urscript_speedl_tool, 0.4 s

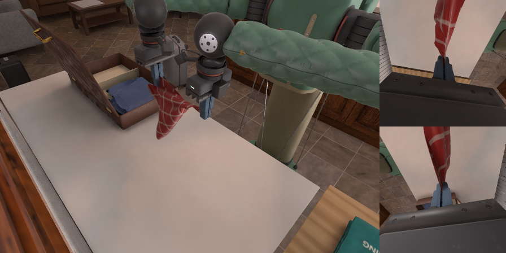R -94 383 635, 2 100 -2, -72 0 -69, 2. L 48 386 481, -3 100 2, 73 1 68, 2. Base. Camera 736, 1 67 74, 100 -1 0

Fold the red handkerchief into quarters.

speedl(in_tool([0.020, -0.021, -0.027, 0.00, -0.04, 0.01]), a=5) # right
rq_move(255) # right
speedl(in_tool([0.046, 0.021, 0.034, -0.01, 0.47, 0.00]), a=5) # left
rq_move(249) # left
set_base([0.000, 0.000, 0.000])
